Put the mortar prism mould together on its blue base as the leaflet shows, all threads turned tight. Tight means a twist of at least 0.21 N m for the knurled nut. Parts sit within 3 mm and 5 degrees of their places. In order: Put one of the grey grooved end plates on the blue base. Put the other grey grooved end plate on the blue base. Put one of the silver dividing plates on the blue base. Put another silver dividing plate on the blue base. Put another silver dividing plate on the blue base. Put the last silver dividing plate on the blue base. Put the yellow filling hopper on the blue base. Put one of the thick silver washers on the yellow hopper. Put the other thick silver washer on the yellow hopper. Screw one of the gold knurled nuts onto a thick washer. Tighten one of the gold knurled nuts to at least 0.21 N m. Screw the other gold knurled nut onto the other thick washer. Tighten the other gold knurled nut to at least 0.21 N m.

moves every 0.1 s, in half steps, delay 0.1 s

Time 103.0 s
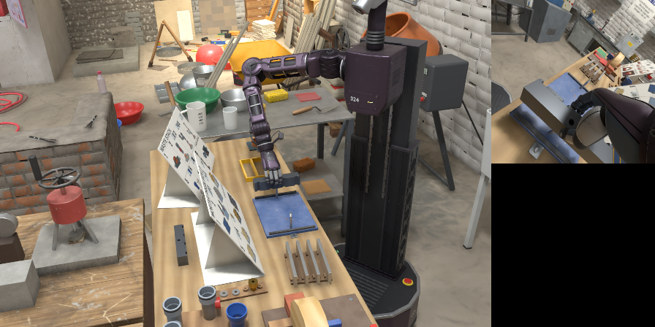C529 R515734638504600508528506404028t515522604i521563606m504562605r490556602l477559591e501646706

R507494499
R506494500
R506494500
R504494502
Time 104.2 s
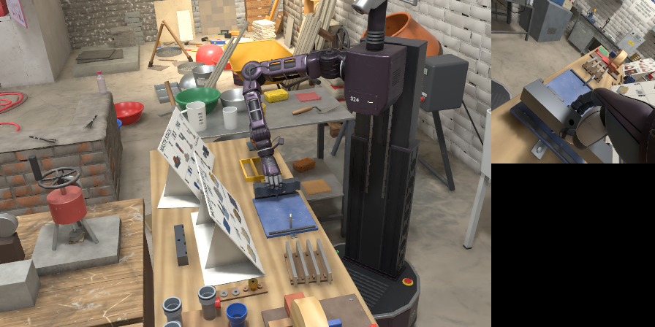C529 R515739637504600508528506404028t515522604i521563606m504562605r490556602l477559591e501648704

R504500500
R504500500
R504500500
R504500500
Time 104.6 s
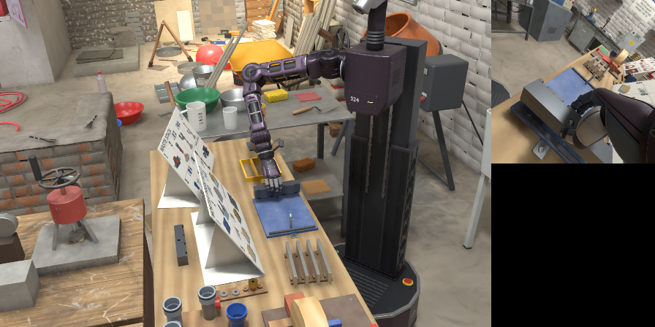C529 R515742638504600508528506404028t515522604i521563606m504562605r490556602l477559591e501650702

R504498500
R504498500
R504498500
R504496500
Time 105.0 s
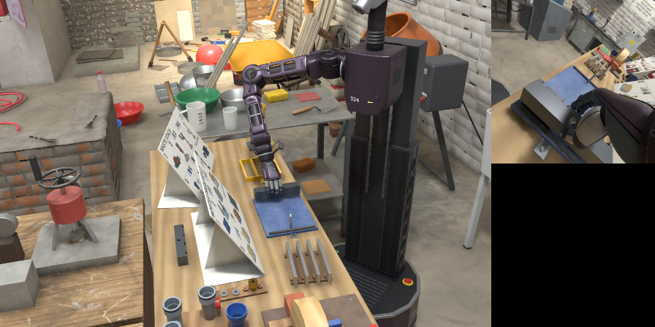C529 R515744638504600508528506404028t515522604i521563606m504562605r490556602l477559591e501651701

R504494500
R505492498
R505492498500502500500
R504492500
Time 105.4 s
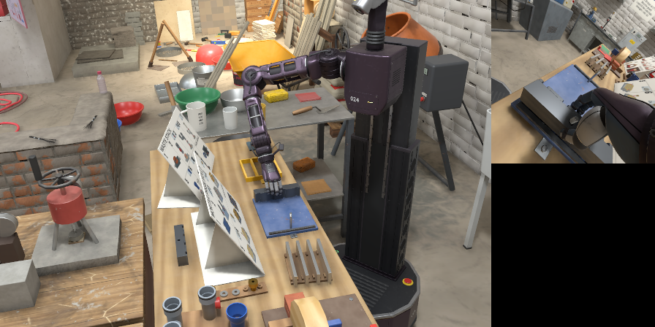C529 R515746637504600508528506404028t515522604i521563606m504562605r490556602l477559591e501652700

R504494502500500500500e503508503
R504494502e504512506
R504496502e504512506
R504496502
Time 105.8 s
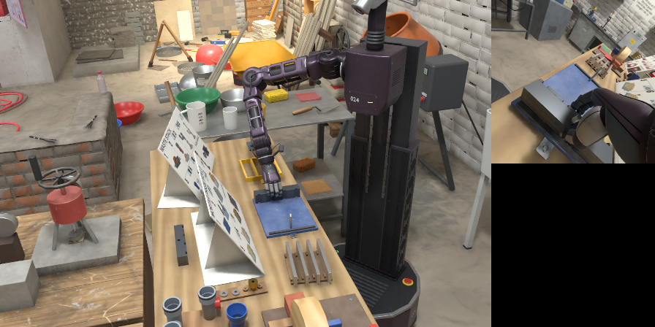C529 R515747638505600508528506404028t515522604i521563606m504562605r490556602l477559591e501653701

R504496502
R504496500
hold
hold
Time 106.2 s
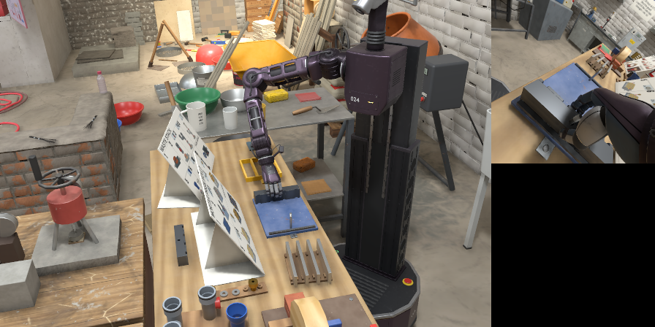C529 R515748638504600507528506404028t515522604i521563606m504562605r490555601l477559591e501654701

R503488499500500500500
hold
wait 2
R504488500
hold
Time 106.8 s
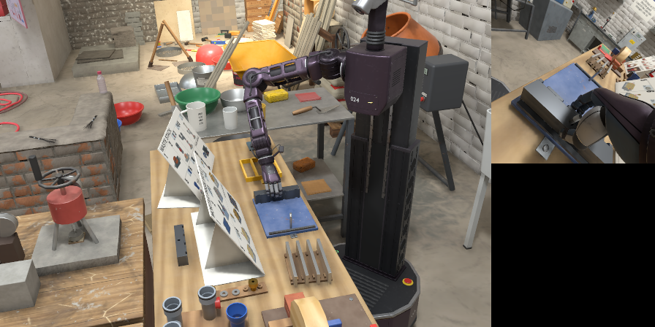C529 R515748638504600507528506404028t516522604i521563606m504562605r490555601l477559591e501654701

hold
hold
Rt503541477i496473490m500488496r500496499
R504498500t501521493i498487497m500494499r500498500l500499500
Rt500499500i501500500m501500500r501500500l500501500
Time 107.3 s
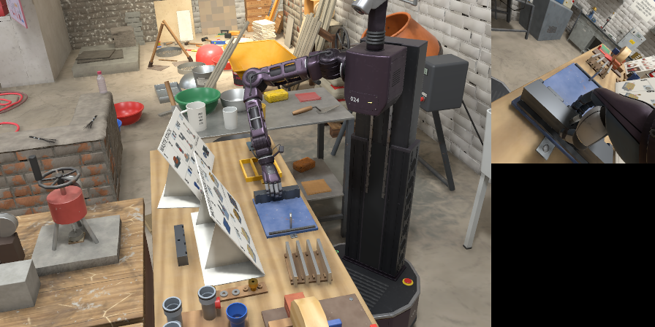C529 R515748638504600507528506404028t515522604i518563606m504562605r489556602l477559591e501654701

Rt500498500i503503500m500503500r500503500l500503500
Rt500497500i502505500m500505500r500505500l500505500
Rt499487500i500511500m500512500r500514500l500511500
Rt498486500i498507500m500508500r500515500l500508500
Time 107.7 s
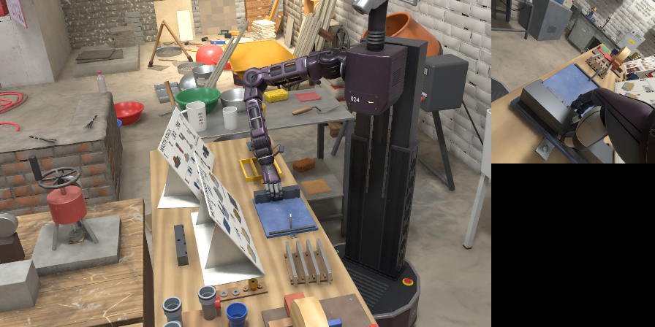C529 R515748637504600507528506404036t515518604i521567606m504566605r490559602l477563591e501654701

Rt498492500i497502500m500502500r500510500l500504500
Ri498498499r500503500l500502500
R502492501t499501500
R502478501t499501500m499499500r500499500l500502500
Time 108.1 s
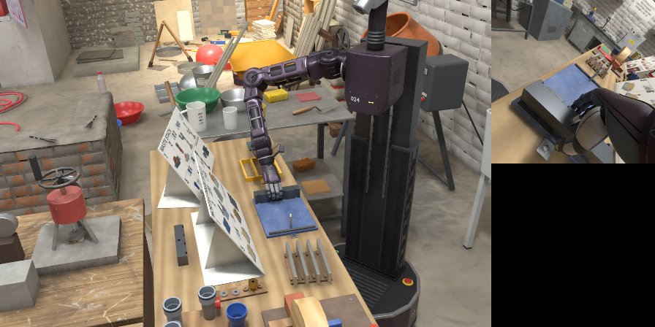C529 R515747638504600507528506404051t513507604i518571605m504571605r490571602l477571591e501654701

R503452499
R503428499502502501500
R491410501502508501500
R475404498502520501500
